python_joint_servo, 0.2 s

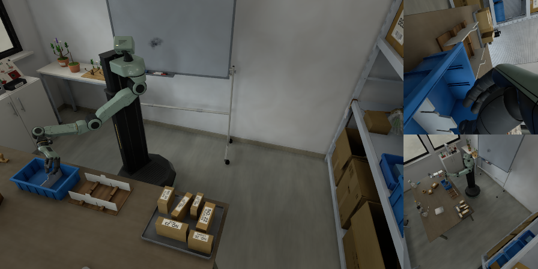R joints 107 57 47 55 -98 -129, 41 -741 123, 26 -56 -78, 94 35 6, 23, tips 19 35 149, 31 77 150, 8 77 150, -14 48 79. Torso joints 489. Base. Camera 1497 -1027 1334, -48 62 -62, 78 62 2
arm.servo_j([1.874, 0.991, 0.818, 0.956, -1.711, -2.248])
arm.gripper.move(0.023)
arm.move_thumb(0.019, 0.035, 0.149)
arm.move_index(0.031, 0.077, 0.150)
arm.move_middle(0.008, 0.077, 0.150)
arm.move_ring(-0.014, 0.048, 0.079)
torso.move(0.489)
base.move(0.000, 0.000, 0.000)

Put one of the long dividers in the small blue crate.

arm.servo_j([1.831, 0.908, 1.008, 0.947, -1.698, -2.094])
arm.gripper.move(0.024)
arm.move_thumb(0.019, 0.034, 0.149)
arm.move_index(0.031, 0.078, 0.150)
arm.move_middle(0.008, 0.078, 0.151)
arm.move_ring(-0.014, 0.049, 0.079)
